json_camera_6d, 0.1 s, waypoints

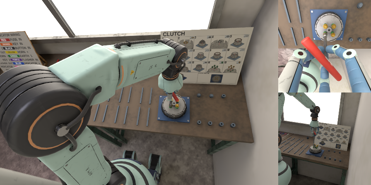R 136 5 659, 18 46 87, 77 48 -41, 4, tips 0 -9 146, 10 6 146, -9 6 146. Base. Camera 810, -18 -47 -87
{"arm": {"position": [0.136, 0.005, 0.659], "rotation": [0.609, -0.744, 0.274, 0.773, 0.480, -0.414], "gripper": 0.004, "thumb": [0.000, -0.009, 0.146], "index": [0.010, 0.006, 0.146], "middle": [-0.009, 0.006, 0.146]}, "base": [0.000, 0.000, 0.000]}

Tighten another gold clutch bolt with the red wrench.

{"arm": {"position": [0.136, 0.005, 0.659], "rotation": [0.901, -0.432, 0.047, 0.397, 0.773, -0.495], "gripper": 0.000, "thumb": [0.000, 0.000, 0.142], "index": [-0.004, -0.001, 0.138], "middle": [0.005, -0.002, 0.137]}, "base": [0.000, 0.000, 0.000]}
